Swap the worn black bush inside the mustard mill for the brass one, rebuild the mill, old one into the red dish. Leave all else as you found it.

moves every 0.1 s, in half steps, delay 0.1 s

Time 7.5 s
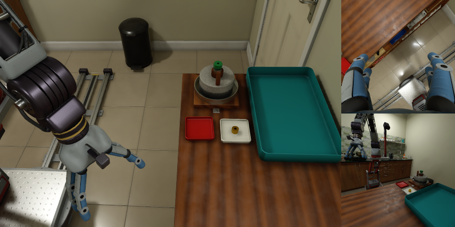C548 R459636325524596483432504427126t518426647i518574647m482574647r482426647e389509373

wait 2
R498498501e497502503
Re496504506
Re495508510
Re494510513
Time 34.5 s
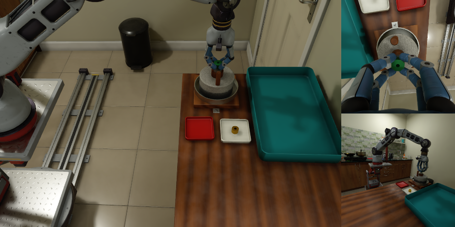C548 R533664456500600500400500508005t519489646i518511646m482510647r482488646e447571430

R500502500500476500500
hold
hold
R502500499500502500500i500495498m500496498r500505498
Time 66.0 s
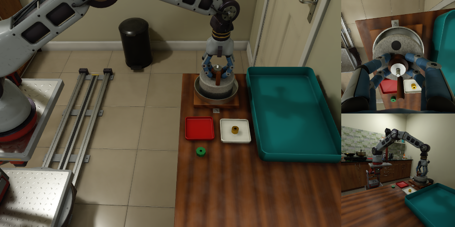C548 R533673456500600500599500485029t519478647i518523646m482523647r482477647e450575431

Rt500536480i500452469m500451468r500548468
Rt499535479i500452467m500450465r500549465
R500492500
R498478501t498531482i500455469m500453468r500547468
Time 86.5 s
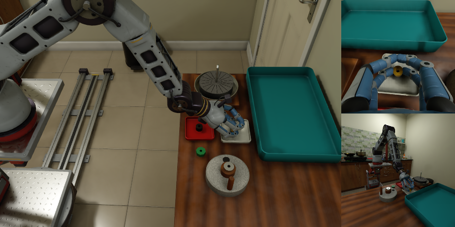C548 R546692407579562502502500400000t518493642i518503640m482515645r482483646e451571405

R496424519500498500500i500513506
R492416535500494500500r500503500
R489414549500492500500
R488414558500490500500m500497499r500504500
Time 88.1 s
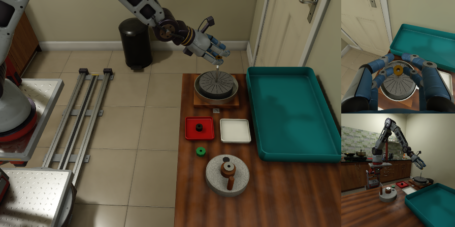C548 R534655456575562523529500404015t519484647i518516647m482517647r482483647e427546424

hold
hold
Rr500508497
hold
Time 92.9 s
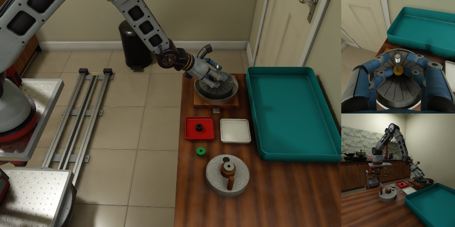C548 R534680457575562523529500404036t518474647i518526647m482520643r482480644e440560428

R495490498
R488472496m500503502r500496502
R470456490
R449450483r500499500
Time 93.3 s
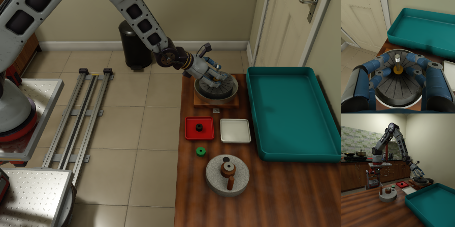C548 R533677456575562523529500404036t518474647i518526647m482526646r482474647e439558427

R441450469494496502500
R449456451485494506500
R470468437476492509500
R493484430470488511500
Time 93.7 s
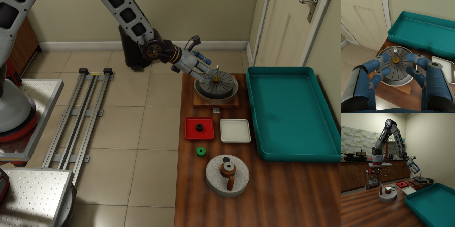C548 R522667449574564521531496405036t518474647i518526647m482526647r482474647e429546423

R509496428469486514500
R515500428470486516500
R515500428470484518500
R517500425472482517500
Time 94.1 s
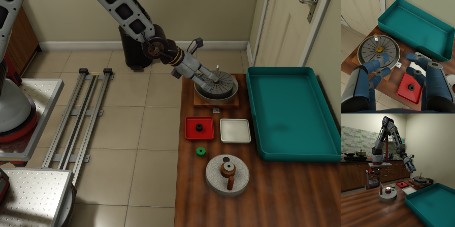C548 R522665434565575513541479411036t518474647i518526647m482526647r482474647e426543416

R518500423473482519500
R518502423475480520500
R518502423478480521500
R518500423480478520500
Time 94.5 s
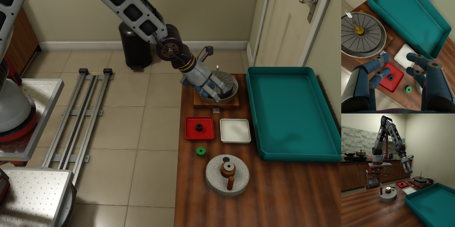C548 R525666418553585505557469424036t518474647i518526647m482526647r482474647e428544409

R517502421480476520500
R517500421481476522500
R518502423483476523500
R516504423485474523500
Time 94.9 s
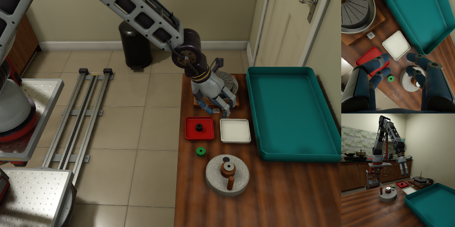C548 R529666401539592500573469439036t518474647i518526647m482526647r482474647e432548402

R513508422490474523500
R513510422491474522500
R511514423492472524500
R508518424494472524500
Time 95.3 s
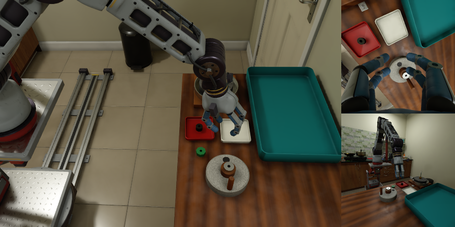C548 R531667385523597498588479457036t518474647i518526647m482526647r482474647e439555394

R504522426498472522500
R501524429500474522500
R501522440501478519500
R501516457501484513500
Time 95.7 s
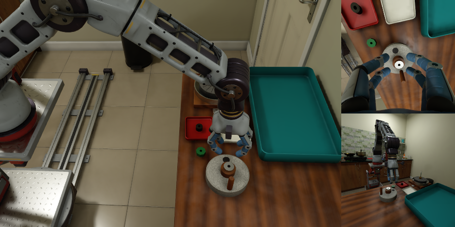C548 R532672369506600499597494477036t518474647i518526647m482526647r482474647e446566386

R500508477500490506500
R499504492
hold
hold
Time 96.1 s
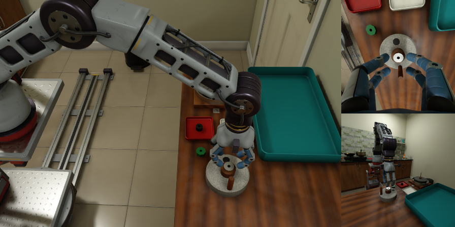C548 R532674363500600500599500486036t518474647i518526647m482526647r482474647e449571382

hold
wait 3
R500514500t500497500i500504500m500503500r500497500
R500528500t500495500i500505500m500505500r500495500
R500538500t500496500r500496500
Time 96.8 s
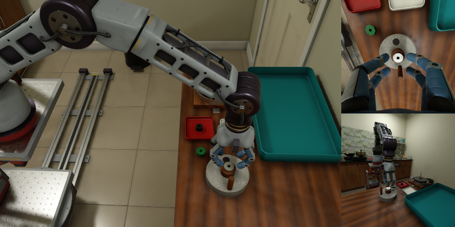C548 R532675363500600500599500485037t518473647i518527647m482527647r482473647e449571382

R500536500
R500536500m500501500
R500536500
R500534500
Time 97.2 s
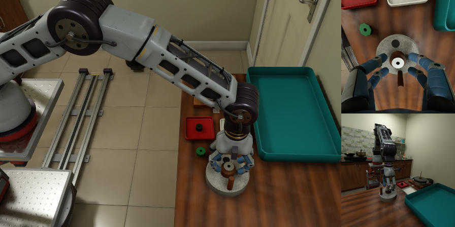C548 R532683363500600500599500485046t518469647i518531647m482531647r482469647e451575382

R500528500
R498516501
hold
hold
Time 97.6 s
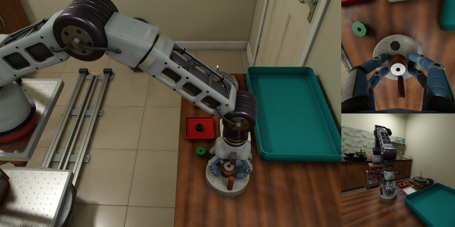C548 R532689363500600500599500485046t518469647i518531647m482531647r482469647e453578382

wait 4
Rt500504500i500496500m500496500r500504500
Rt500507500i500493500m500493500r500507500
Rt500510500i500490500m500490500r500510500
Rt500502500i500498500m500498500r500502500
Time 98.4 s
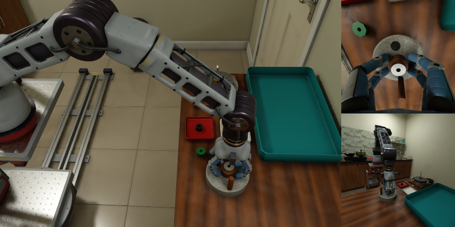C548 R532689363500600500599500485039t518473647i518528647m482528647r482472647e453578382

Rt500511497i500483495m500484495r500516495
Rt500524490i500466484m500466484r500534484
Rt500535480i500452469m500451468r500549468
Rt500527485i500461476m500457474r500542474
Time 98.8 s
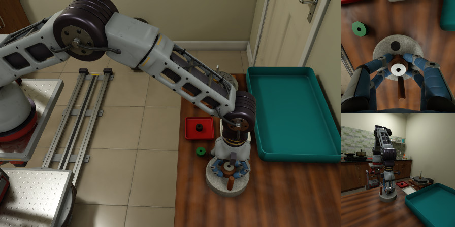C548 R532689363500600500599500485020t519482645i518518645m482521646r482479646e453578382

R500490500t499524487i500463478m500460477r500540476
R500478500t498525487i500460476m500459475r500543474
R501454502t498527485i500457472m500455471r500546470
R501428504i500458472r500545470
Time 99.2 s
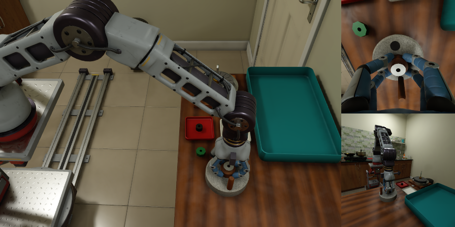C548 R532688363500600500599500485017t520485644i518517645m482519645r482480645e452578382

R503408518t498526485i500459473m500457472r500544472
R502410540t498525486i500460474m500458473r500543473
R501424566
R501442587
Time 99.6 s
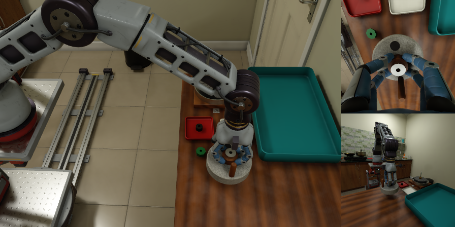C548 R532673367500600500599500485017t520484644i518517645m482519645r482480645e448569385

R501450600
R501452604
R502452602i501460475m501458474r501543474
R502454602
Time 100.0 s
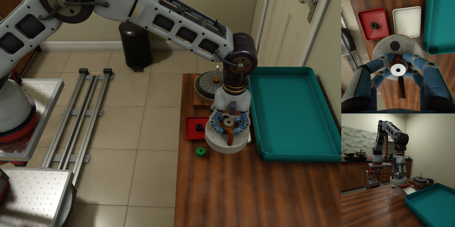C548 R532663387500600500599500485017t520484644i518517645m482519645r482480645e446563395

R502452602
R501452604
R501456604
R501458604t497524487i501460475m501458474r501543474
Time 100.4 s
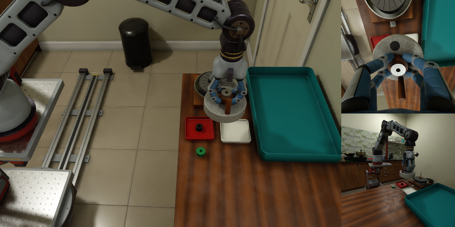C548 R532655409500600500599500485017t520484644i518517645m482519645r482480645e444560406

R501464604i501461475m501459474r501542474
R502470606i501460475m501459474r501542474
R501478609t498525487i501460475m501458474r501543473
R501482609i501460475m501458474r501543473
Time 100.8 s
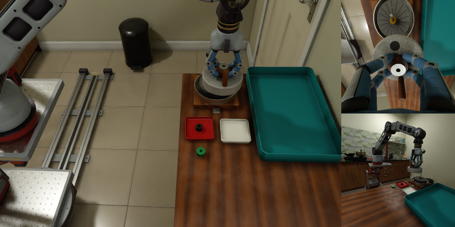C548 R533648432500600500599500485017t520484644i518517645m482519645r482480645e443560417

R501490598i501460474m501458473r501543472
R501498581i502460475m502458474r501543473
R502508555i502461475m502458474r502542473
R500518528t498524487i502461475m502459474r502542473
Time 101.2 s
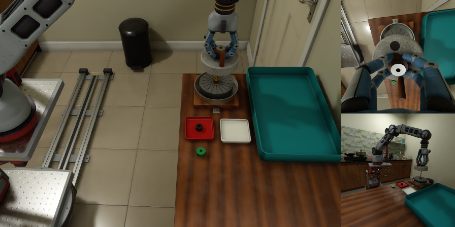C548 R533648453500600500599500485017t520484644i518517645m482519645r482480645e444565428

R499516509i502461476m502459475r502542474
Ri502461476m502459475r502542474
Ri502461475m502459474r502542473
Ri502461475m502459474r502542473
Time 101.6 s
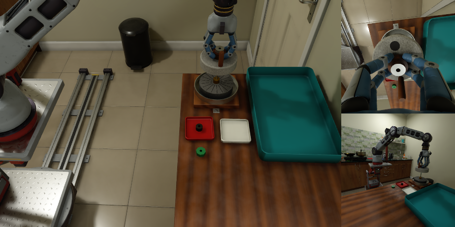C548 R533652457500600500599500485017t520484644i518517645m482519645r482480645e445568430

Ri502461475m502459474r502542473
Ri502461475m502459474r502542473
Ri502461475m502458474r502543473
Ri502461475m502458474r502543473
Ri502461475m502458474r502543473
Rt497524487i502461475m502458474r502543473
Ri502461475m502458474r502543473
R500500500i502461475m502459474r502542473
R500512500i502461475m502458474r502543473
R499518498i502461475m502458474r502543473
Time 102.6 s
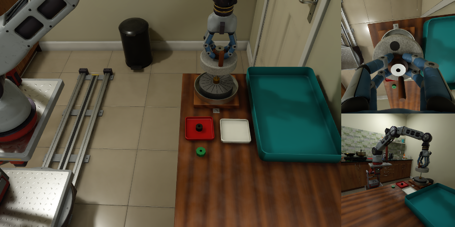C548 R533652457500600500599500485017t519484644i518517645m482519645r482480645e445568430

R499514498i502460475m502458474r502543473
R500512500i502460475m502458474r502543473
R500512500i503460475m502458474r502543473
R498512501i503460475m503458474r502543473
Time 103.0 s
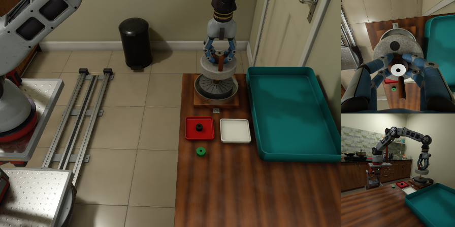C548 R533657456500600500599500485017t519484644i518517645m482519645r482480645e446569430

R498510501i503461475m503458474r503543473
R498506501i503461475m503458474r503543473
R500498500t498524488i503461475m503458474r503543473
Ri503461475m503458474r503543473
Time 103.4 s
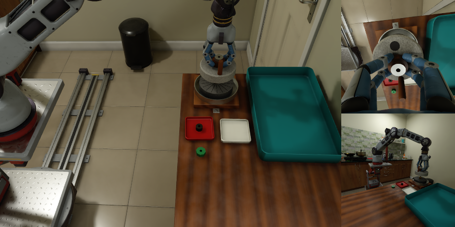C548 R533661457500600500599500485017t519484644i518517645m482519645r482480645e447571430

Ri503461475m503458474r503543473
Ri503461475m503458474r503543473
Ri503461476m503459475r503542474
Ri503462476m503459475r503542474
Rt497523488i503462476m503459475r503542474
Ri503462476m503460475r503542474
Ri503462476m503460475r503541474
Ri503462476m503459475r503542474
R497502499t498524488i503462476m503459475r503542474
R497520499i503461476m503459474r503542473
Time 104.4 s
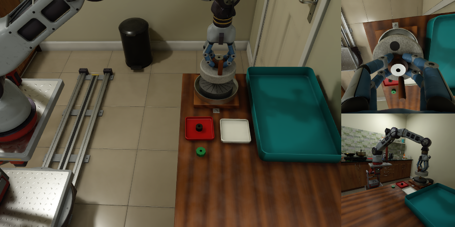C548 R533662457500600500599500485017t519484645i518517645m482519645r482480645e447571430

R498530501i503461476m503459474r503542473
R500526500i503462476m503459475r503542474
R500520500i503462476m503459475r503542474
R500520500t497523488i503462476m503460475r503542474
